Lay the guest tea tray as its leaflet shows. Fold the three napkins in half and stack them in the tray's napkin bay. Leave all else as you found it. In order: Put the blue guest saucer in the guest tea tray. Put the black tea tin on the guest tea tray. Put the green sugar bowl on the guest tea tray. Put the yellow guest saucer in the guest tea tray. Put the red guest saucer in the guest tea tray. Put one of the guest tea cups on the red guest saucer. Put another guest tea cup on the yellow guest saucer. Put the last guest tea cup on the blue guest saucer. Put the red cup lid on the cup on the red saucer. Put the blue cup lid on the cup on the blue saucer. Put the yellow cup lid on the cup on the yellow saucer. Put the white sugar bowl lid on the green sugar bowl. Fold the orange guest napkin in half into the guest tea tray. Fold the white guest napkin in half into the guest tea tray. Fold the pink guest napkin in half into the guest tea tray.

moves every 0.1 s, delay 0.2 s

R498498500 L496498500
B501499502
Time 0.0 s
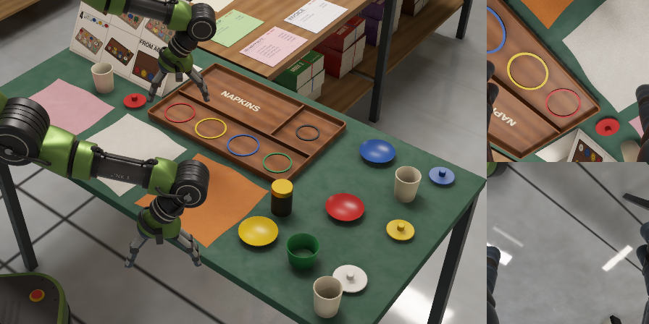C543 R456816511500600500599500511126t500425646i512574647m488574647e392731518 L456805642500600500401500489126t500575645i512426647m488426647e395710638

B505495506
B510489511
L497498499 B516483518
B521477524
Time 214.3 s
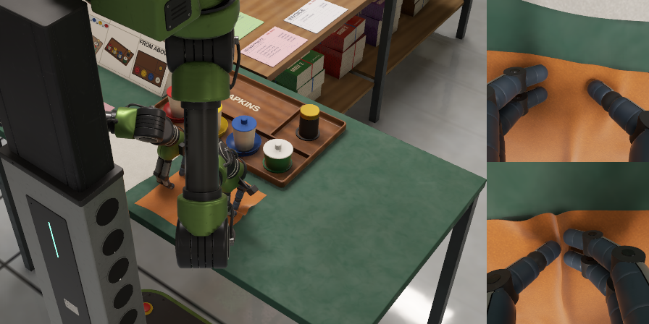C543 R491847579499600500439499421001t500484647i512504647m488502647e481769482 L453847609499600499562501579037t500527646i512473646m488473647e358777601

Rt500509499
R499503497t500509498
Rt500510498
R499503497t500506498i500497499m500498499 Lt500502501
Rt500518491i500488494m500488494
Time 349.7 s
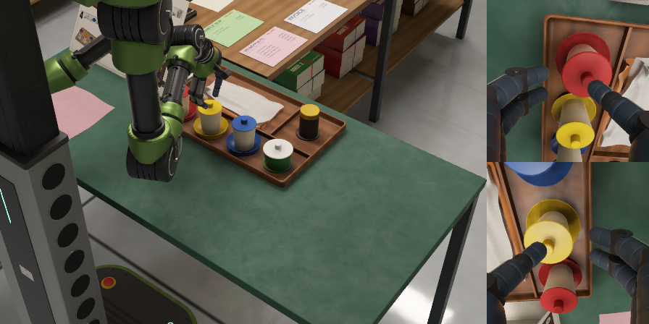C543 R473813651500600500439500421040t500470646i512528647m488528647e448783557 L442813676500600500560500580038t500528646i512473647m488473647e360783624

R460504479i500503500m500503500 L458505480
R459507482500499501500 L456507483500498500500
R458510484i500501500 L455510486
R457511486 L455511488500498500500
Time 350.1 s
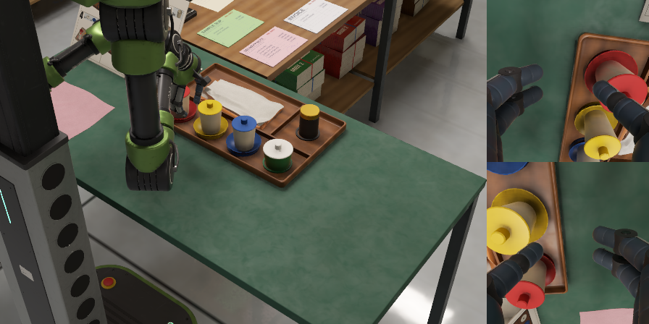C543 R460814644501600500440500420047t500468646i512531647m488531647e448783548 L429814668500600499559500581047t500533646i512469647m488469647e346782617

R457512487 L455513489
R458513488 L455513489
R458514489 L455513489500499500500
R458514489 L455513489500498500500
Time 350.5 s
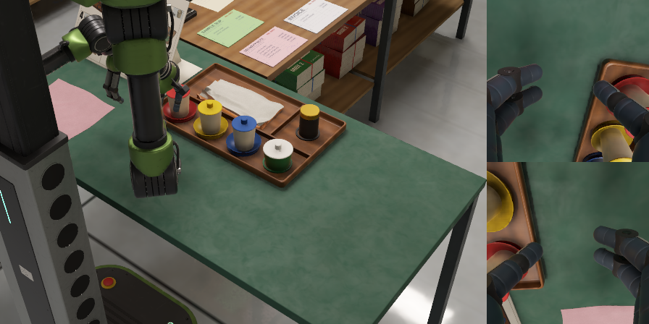C543 R446818639500600500440500420047t500467646i512532647m488532647e451782543 L414818664500600499557500582048t500533646i512468647m488468647e333778608

R457513489 L455513490
R458514488 L455514490500498500500
R461518489 L458517490
R466523491 L463522491
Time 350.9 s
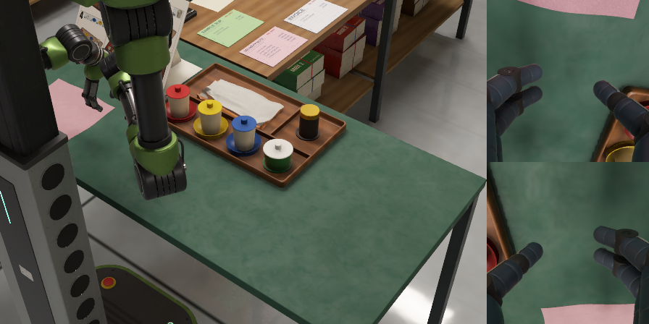C543 R432822635500600500440500420047t500467646i512532647m488532647e454782543 L399823661500600499556501583048t500533646i512468647m488468647e322770596

R477527494 L474527493500499500500
R488529496 L486529496
R496526498 L495526499
R500520499 L499520500
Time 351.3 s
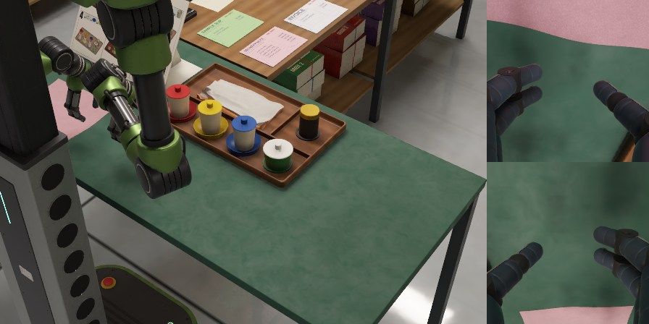C543 R422830633500600500440500420047t500467646i512532647m488532647e456782545 L388830658501600499555501584048t500533646i512468647m488468647e321763581

R500512500 L500512500
hold
hold
L500500500
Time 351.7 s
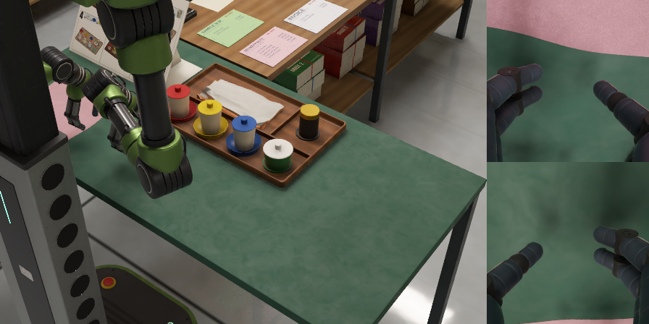C543 R421836632500600500440500420047t500467646i512532647m488532647e456782545 L387836658501600499554501584048t500533646i512468647m488468647e322763580

hold
hold
hold
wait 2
R501500500 L501500500
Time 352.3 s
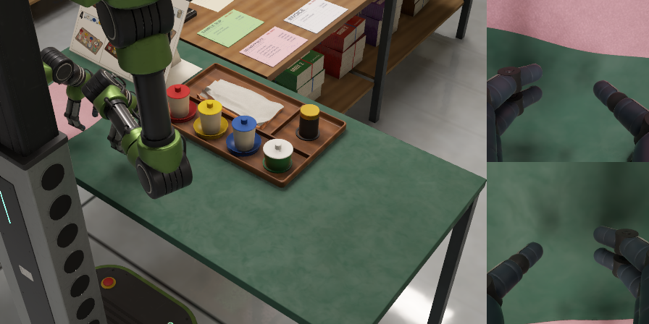C543 R421836632500600500440500420047t500467646i512532647m488532647e456782545 L387836658501600499554500584048t500533646i512468647m488468647e322763580

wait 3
B500501500
L500500500 B500507500
R500500500 B500518500
B501531500
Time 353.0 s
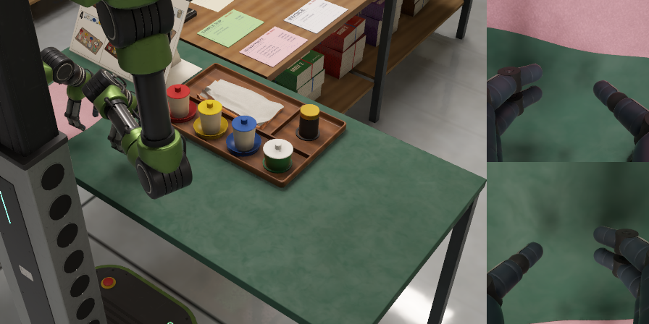C543 R421836633500600500440500420047t500467646i512532647m488532647e456782545 L387837658501600499554500584048t500533646i512468647m488468647e322763580

L497501503500500500500 B501543500
B501553500
B501560500
B501563500
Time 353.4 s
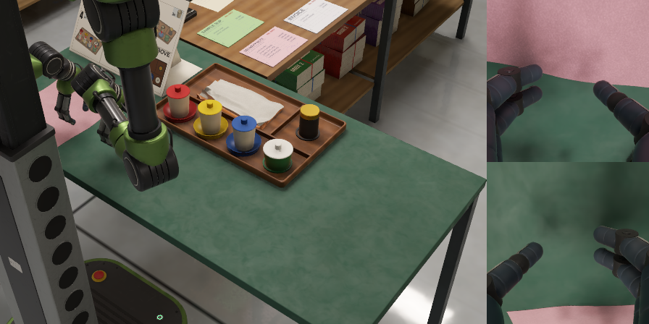C543 R411837641499600500440500420047t500467646i512532647m488532647e447782552 L377836666500600499554500584048t500533646i512468647m488468647e314763587

B501563500
B501560500
B501554500
B501546500
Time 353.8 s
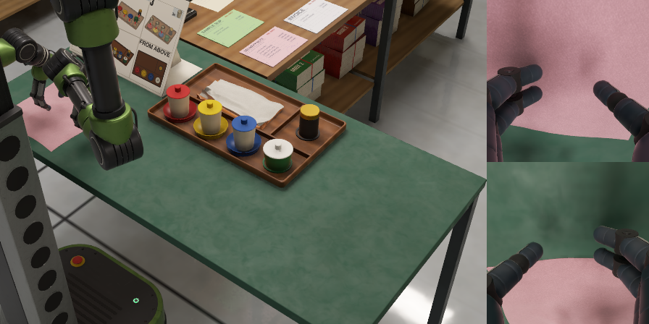C543 R390837657500600500440500420047t500467646i512532647m488532647e427782568 L356837683500600499554500584048t500533646i512468647m488468647e293763603

B501536500
B501523500
B500510500
hold
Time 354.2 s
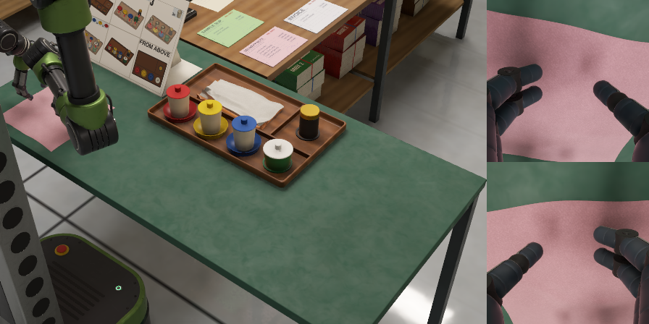C543 R375837669500600500440500420047t500467646i512532647m488532647e412782580 L341837694501600499554500584048t500533646i512468647m488468647e277763616

hold
hold
hold
hold
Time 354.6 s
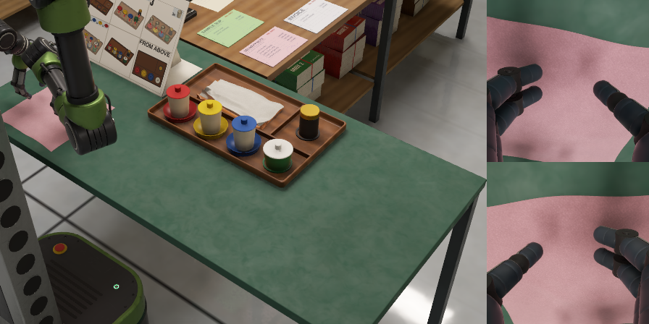C543 R376837668499600500440500420047t500467646i512532647m488532647e410782581 L341836694500600500554500584048t500533646i512468647m488468647e275763617

hold
hold
hold
hold
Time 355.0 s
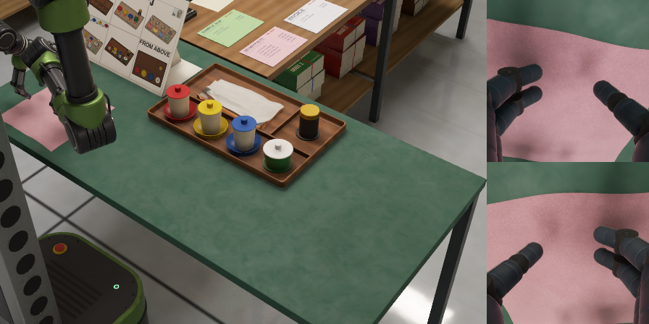C543 R375837669500600500440500420047t500467646i512532647m488532647e410782581 L341837695500600499554500584048t500533646i512468647m488468647e275763617

R500502499 L501502500
R500504500 L501504500
R501508500 L501507500
R501510500 L501509500
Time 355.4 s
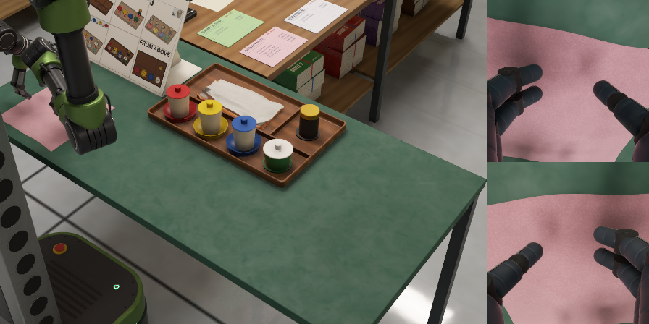C543 R375837669500600500440500420047t500467646i512532647m488532647e410782581 L341837695500600499554500584048t500533646i512468647m488468647e275763617

R501512500 L502511500
R501513499 L502513500
R501513500 L502514500
R501514500 L501514500
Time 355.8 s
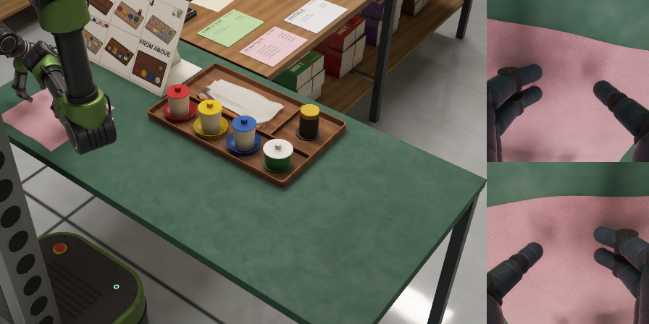C543 R375840669500600500440500420047t500467646i512532647m488532647e410782581 L342840695500600499554500584048t500533646i512468647m488468647e276764618

R500513500 L501512500
R500511499 L500511500
R500508499 L500508500
R500506500 L500506500
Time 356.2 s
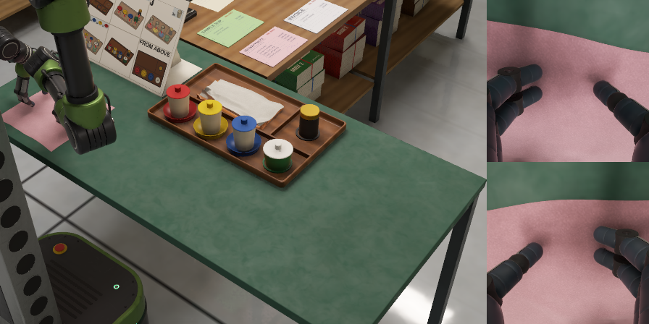C543 R375845669500600500440500420047t500467646i512532647m488532647e410782581 L342845695500600499554501584048t500533646i512468647m488468647e276765619

hold
hold
hold
hold
